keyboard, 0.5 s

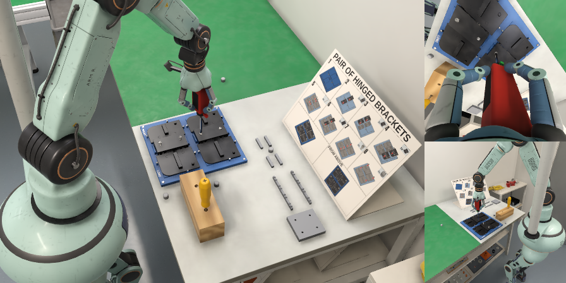R -49 963 1023, 3 100 2, 85 -3 52, 34, tips 0 -18 144, 23 14 145, -29 10 145. Base. Camera 1927, 0 74 67, 100 1 0

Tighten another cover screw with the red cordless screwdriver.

> a1 r1 w2 e11 x15 thumb -1 -1 1 index 1 -1 0 middle 1 1 0
